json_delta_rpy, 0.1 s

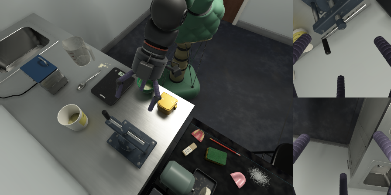R 494 14 1300, 0 0 -100, 0 100 0, 102. L 472 775 1248, 42 38 -83, -58 81 9, 102. Camera 461 993 1648, -4 -48 -88, -99 15 -3

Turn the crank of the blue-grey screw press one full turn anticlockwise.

{}
